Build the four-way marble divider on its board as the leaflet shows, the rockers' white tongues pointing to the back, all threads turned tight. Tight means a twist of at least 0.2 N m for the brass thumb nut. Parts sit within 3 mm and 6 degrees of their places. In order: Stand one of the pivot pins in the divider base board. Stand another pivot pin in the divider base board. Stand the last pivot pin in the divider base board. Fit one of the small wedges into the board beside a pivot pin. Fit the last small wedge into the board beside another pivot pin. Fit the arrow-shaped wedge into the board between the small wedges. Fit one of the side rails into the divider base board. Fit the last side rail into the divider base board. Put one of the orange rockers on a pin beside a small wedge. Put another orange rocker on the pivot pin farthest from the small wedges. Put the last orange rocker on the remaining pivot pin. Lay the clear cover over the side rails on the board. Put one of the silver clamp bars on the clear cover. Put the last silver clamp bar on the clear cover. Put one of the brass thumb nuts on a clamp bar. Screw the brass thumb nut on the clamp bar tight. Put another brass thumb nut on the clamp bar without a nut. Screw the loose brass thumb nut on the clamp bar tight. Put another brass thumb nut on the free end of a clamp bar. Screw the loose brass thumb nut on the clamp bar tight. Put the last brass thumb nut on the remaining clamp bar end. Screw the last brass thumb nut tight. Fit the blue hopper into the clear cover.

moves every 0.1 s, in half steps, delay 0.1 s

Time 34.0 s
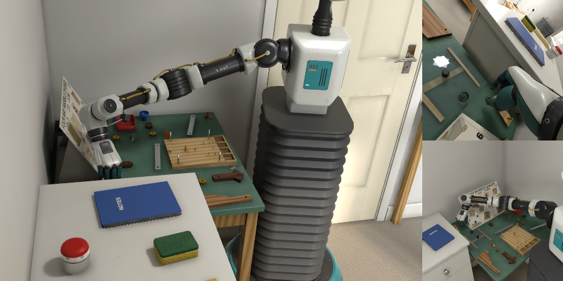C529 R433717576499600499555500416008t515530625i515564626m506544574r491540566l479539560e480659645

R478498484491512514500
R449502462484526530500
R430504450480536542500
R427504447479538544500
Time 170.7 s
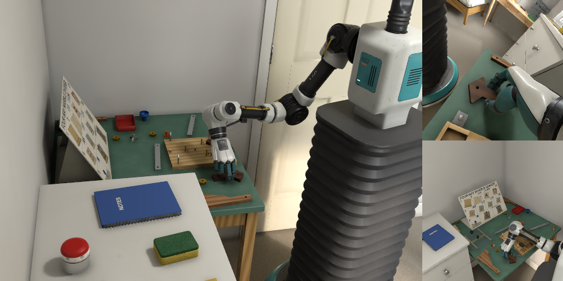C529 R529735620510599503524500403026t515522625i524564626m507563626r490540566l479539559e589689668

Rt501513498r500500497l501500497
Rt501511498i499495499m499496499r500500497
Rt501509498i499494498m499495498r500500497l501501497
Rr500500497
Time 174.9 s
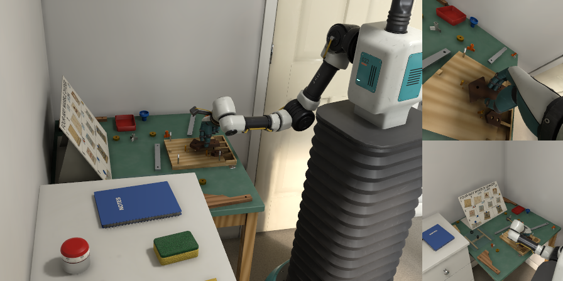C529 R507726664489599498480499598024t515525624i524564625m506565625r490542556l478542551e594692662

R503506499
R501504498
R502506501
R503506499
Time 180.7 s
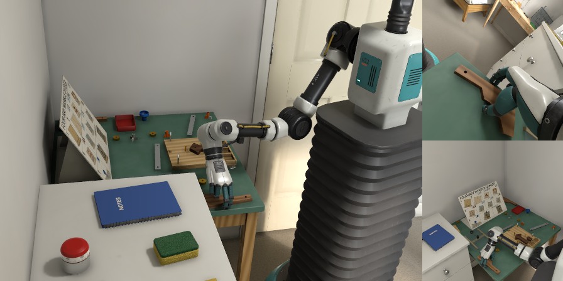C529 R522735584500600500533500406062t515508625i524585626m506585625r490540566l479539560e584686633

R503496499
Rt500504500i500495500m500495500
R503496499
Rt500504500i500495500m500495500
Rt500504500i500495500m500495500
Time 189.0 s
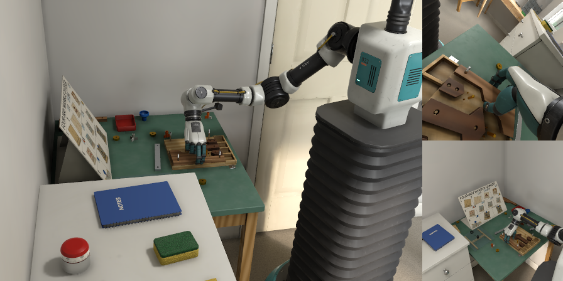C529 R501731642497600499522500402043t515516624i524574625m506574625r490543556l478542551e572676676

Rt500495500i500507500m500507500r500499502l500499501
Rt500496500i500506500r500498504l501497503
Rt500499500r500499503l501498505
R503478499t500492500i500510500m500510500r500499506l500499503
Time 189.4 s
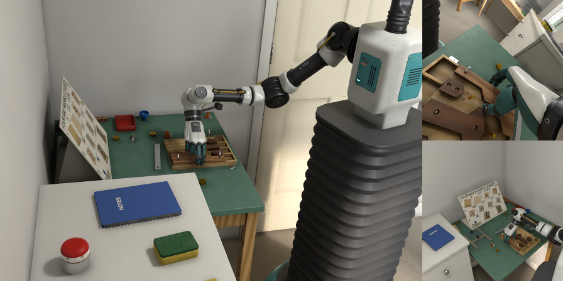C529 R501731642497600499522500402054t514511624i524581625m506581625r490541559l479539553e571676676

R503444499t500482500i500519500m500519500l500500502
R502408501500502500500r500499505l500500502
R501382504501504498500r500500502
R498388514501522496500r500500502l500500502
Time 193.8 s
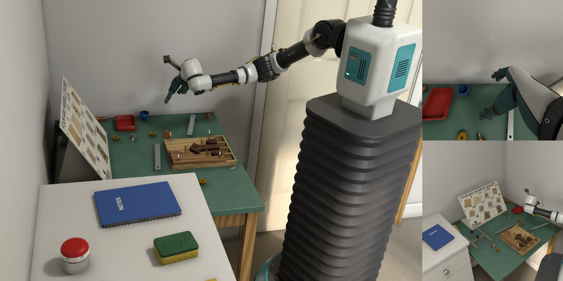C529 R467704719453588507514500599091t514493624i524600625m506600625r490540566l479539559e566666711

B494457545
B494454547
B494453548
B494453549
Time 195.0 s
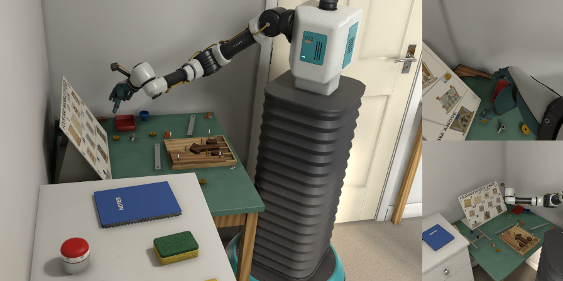C529 R414704691455588489476500597091t514493624i524600625m506600625r490540566l479539559e508666721

B497477524
B497482518
B498488512
B499494507
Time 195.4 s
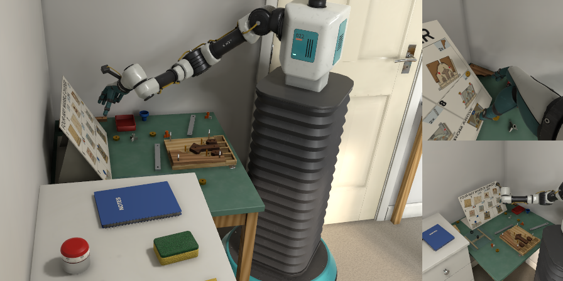C529 R406704684455588486470500595091t514493624i524600625m506600625r490540566l479539559e498666720

hold
hold
hold
hold
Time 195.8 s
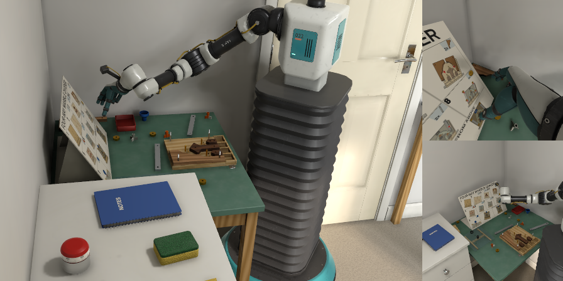C529 R406703683455588486469500595091t514493624i524600625m506600625r490540566l479539559e496666720

hold
R484492530
R466484558
R451478579
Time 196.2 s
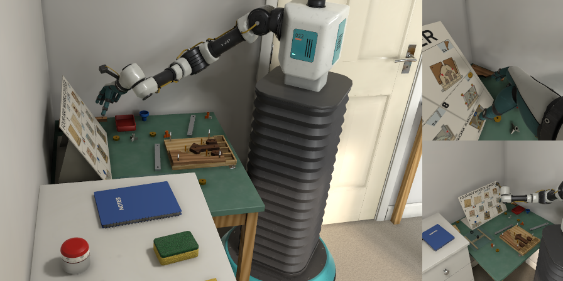C529 R404703686455588486469500595091t514493624i524600625m506600625r490540566l479539559e495664721

R444480581
R437482576
R432486566
R435490550
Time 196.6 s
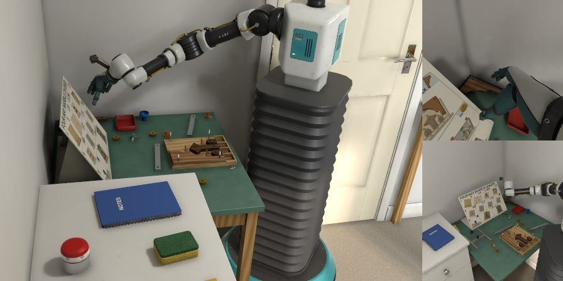C529 R392700702456588485469500595091t514493624i524600625m506600625r490540566l479539559e490652729

R448494536
R473496519
hold
R503496499
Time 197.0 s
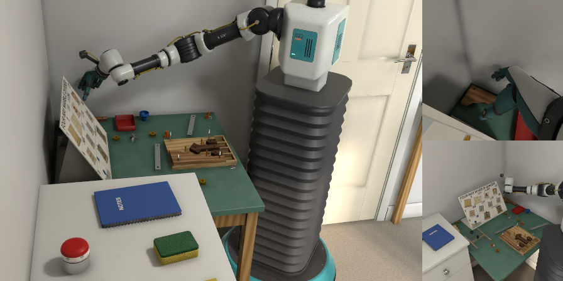C529 R382700708456588485469500595091t514493624i524600625m506600625r490540566l479539559e488653723

hold
hold
hold
R504502499
R504512499e498518493
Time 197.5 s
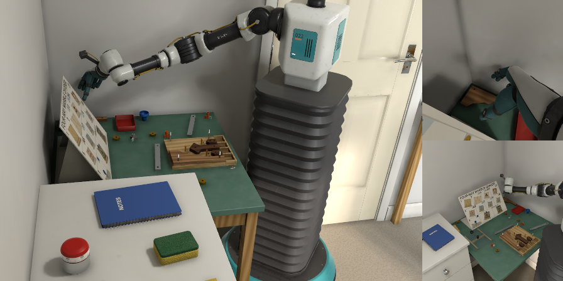C529 R382700708455588485469500595091t514493624i524600625m506600625r490540566l479539559e488654722

R504528499e497534495
R504546501e497548495
R504552501e498552493
R504546501e498548493
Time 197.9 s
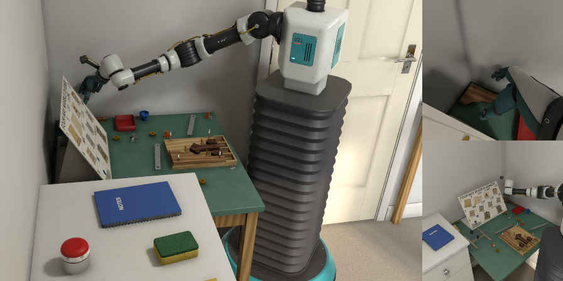C529 R382706708455588485469500595091t514493624i524600625m506600625r490540566l479539559e488659722

R504534499e497540497
R504528499500500500500e496536499
R504528499e496536501
R504534501e496538501
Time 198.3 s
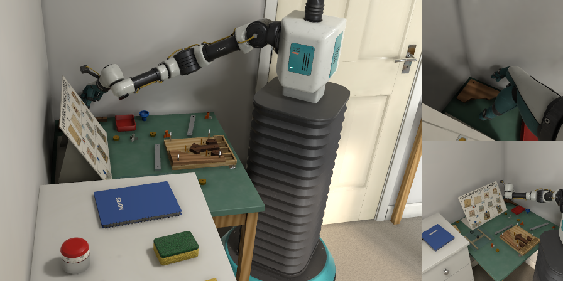C529 R382715708456588486469500595091t514493624i524600625m506600625r490540566l479539559e488667722

R502536501e496538501
R502532501e494534504
R503520499e492522512
hold
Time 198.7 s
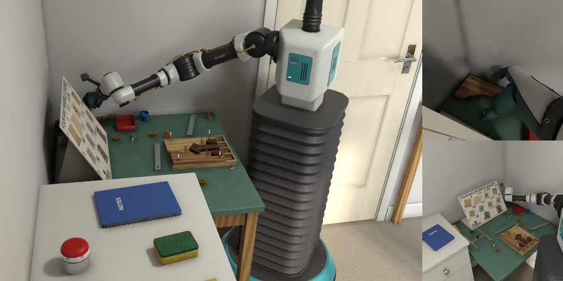C529 R382723708456589486469500595091t514493624i524600625m506600625r490540566l479539559e487673723

hold
R504490501
hold
R506498502
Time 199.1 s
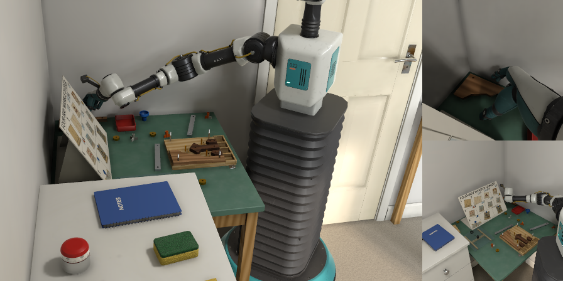C529 R382724708456588486469500595091t514493624i524600625m506600625r490540566l479539559e486674725

hold
R498504506499500502500
R487514513499500504500
R485528514499500504500
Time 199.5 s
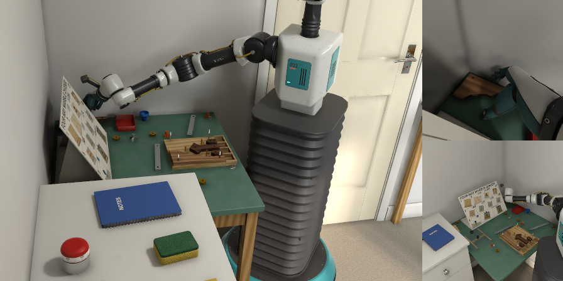C529 R381725709455588485469500595091t514493624i524600625m506600625r490540566l479539559e486674725

R491540510499500504500
R499542504499500504500
R503534503
R504518501
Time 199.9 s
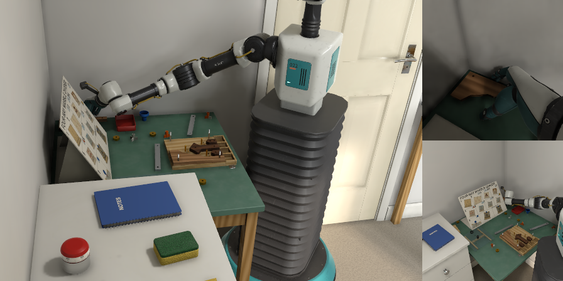C529 R379733710453587485469500595091t514493624i524600625m506599626r490540566l479539559e487681718

R504506501
Rm500502500
hold
Rm499502500
Rt501505500i500495500m499496500
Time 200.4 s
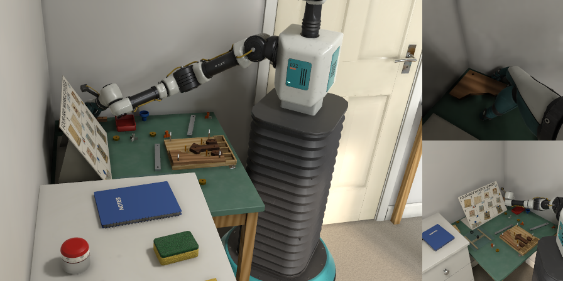C529 R379735710453587485469500595091t514493624i524600625m507599625r490540566l479539559e488683716

Rm499495500
Ri500495500
Rt500504500i500502500m500495500
Rt500504500m500495500
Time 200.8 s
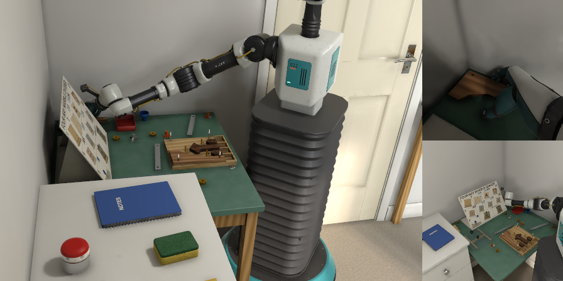C529 R379735710453587485469499595082t515498624i524595625m507596625r490540566l479539559e488683716

Rt500504500m499495500
Rt500504500m499495500
Rt500504500m499495500
Rt500504500m499495500
Rt500504500m499495500
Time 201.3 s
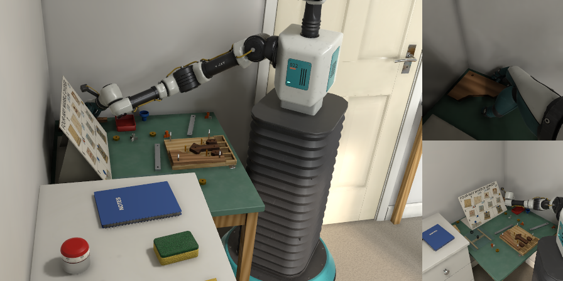C529 R379735711453587485469499595075t515505625i524598625m507592625r490540566l479539559e488683716

R504498499t500504500m499495500
Rt500504500m499495500
Rt500504500m499500501
hold
Rt500503500
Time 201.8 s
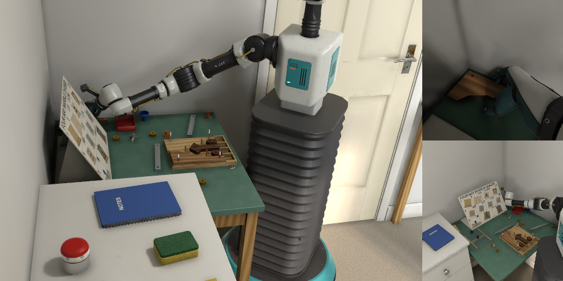C529 R379735711453587485469499595068t515511625i524598625m507590625r490540566l479539559e488683716

Rt500503500
hold
Rt500503500
hold
Rt500498500i500499500
Rt500503500i500496501m500496500r500500499
Rt500511498i499493501m500493499r500500497l500500498
Rt501519497i499490501m500489499
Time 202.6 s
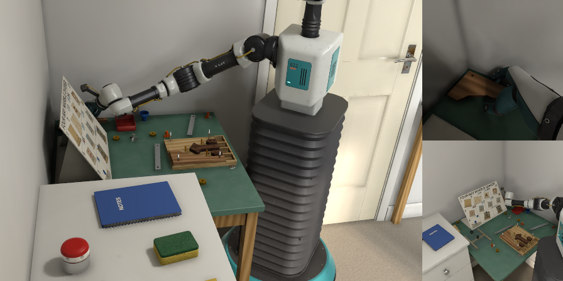C529 R379735711453587485469499595062t515515625i524596626m507590625r490540566l479539559e488683716

Rt501517497i499491501m499489499r500500497l501500497
Rt501513497i500491499m499490499r500500497
Ri500493499m499488499r500500497l501501498
Rt500511497i500493499r500500497l500500498
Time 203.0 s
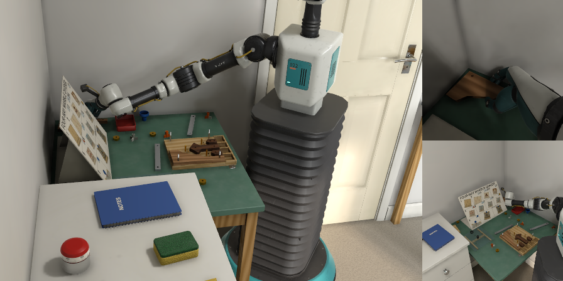C529 R379735711453587485469500595042t516528623i523587626m507584625r490540562l479539556e488683716

Rt500513497i500493500m499487499r500500497l500500498
Rt500514496l500500498
Rt501515496i500493500m499487498r500501497l500501498
Rl500501498
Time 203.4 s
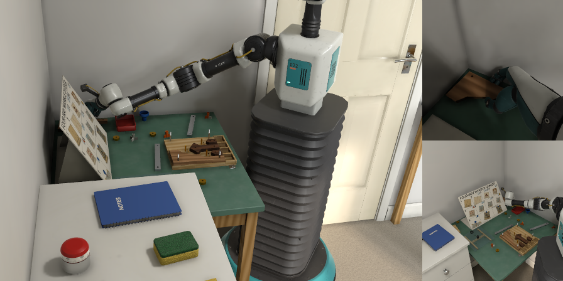C529 R379735711453587485469499595042t516527623i523585626m507583625r491540559l479540553e488683716

hold
R505492497t501516496r499501499l500501499
R505480497
R506466500
R510456501r500502499
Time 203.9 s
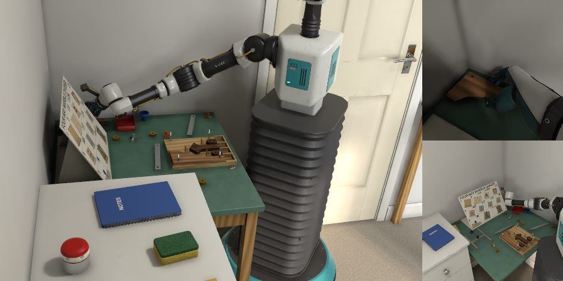C529 R379734710453587485469500595041t516527623i524584626m506582625r490542557l478541551e488682718

R515458501t500517495m501484496
R518460497
R516472497
hold
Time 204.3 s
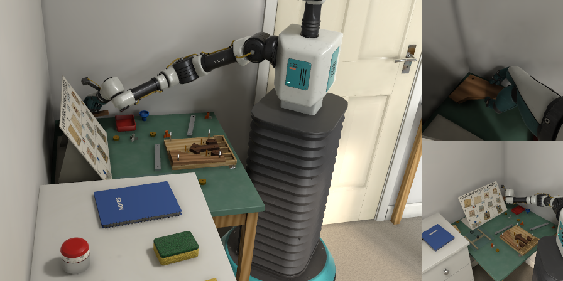C529 R381727710453587485469500595038t516528623i523580626m506583626r490543556l478541551e487675725

R506494500
hold
hold
hold
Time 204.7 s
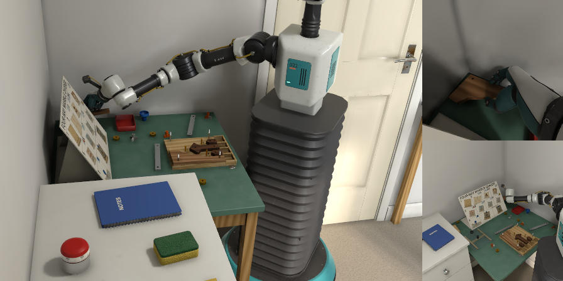C529 R382725710453587485469500595038t516528623i524580626m506583626r490543556l478541551e486673727

hold
hold
R506492502
hold
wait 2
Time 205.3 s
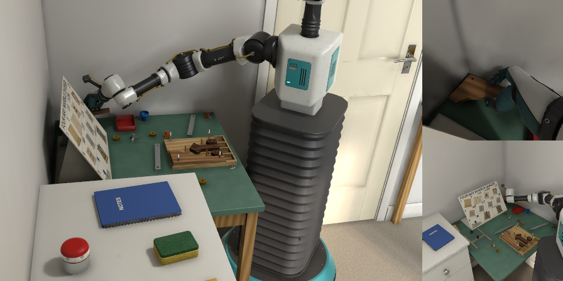C529 R382725710453587485469500595038t516528623i524580626m506583626r490543556l478541551e486672728

R508504501
R510514501
R513520504
R513520504499498502500
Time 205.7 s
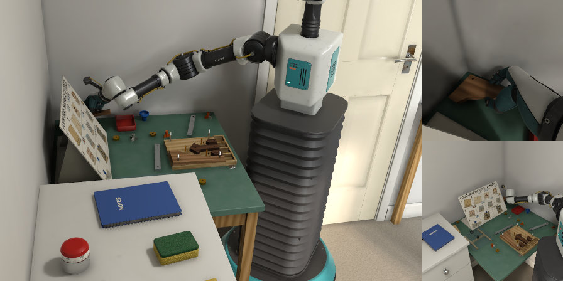C529 R383727710453587485469500595038t516528623i524580626m506583626r490543556l478541551e487673728

R513520504499496502500
R511520504499494502500
R511518504499494502500
R510514503499496504500
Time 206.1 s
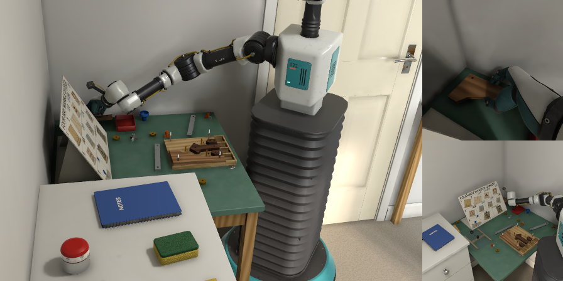C529 R384732711453586483466500594038t516528623i524580626m506583626r490543556l478541551e488674729

R508508502499498502500
hold
hold
Rt499513496m501487497
R504496501t500504499i499499500m500496499
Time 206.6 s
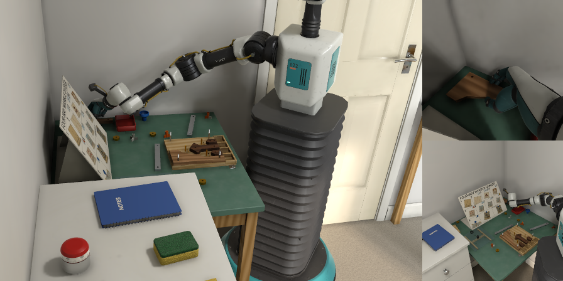C529 R385734711452586482465500594039t516528623i524580626m507583626r490543556l478541551e489675731

R501496503501502496500t500499500i500501500m500501500
R501496504502504492500t500497500i500504500m500503500
R498498506504506489500t500495500i500506500m500505500
R496500507505506485500
R496500505505506485500i500503500m499500500
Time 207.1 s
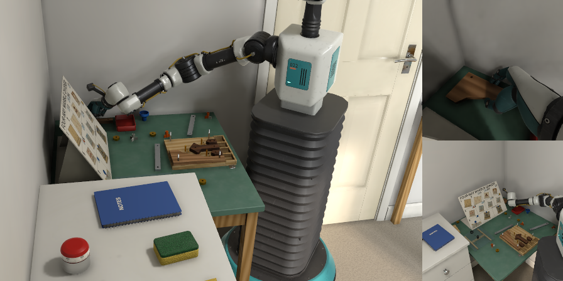C529 R385734712455588485467500594045t516524624i524583626m507586626r490543556l478541551e489677727

R499498504504506489500i500499500m500498500
R501498503502504494500i500496500m500497500
R503498503
Ri500498500
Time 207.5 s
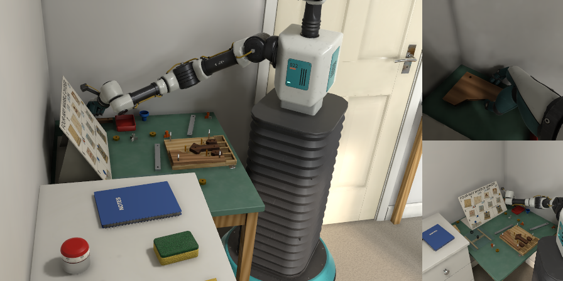C529 R384735713462592488471500596048t516521624i524584626m507586625r490543556l478541551e487680720

Rt500501500
Rm499499501
Rt499496501i500495500m499495500r500497510l501498509
hold
R504500499i500499500m499494500
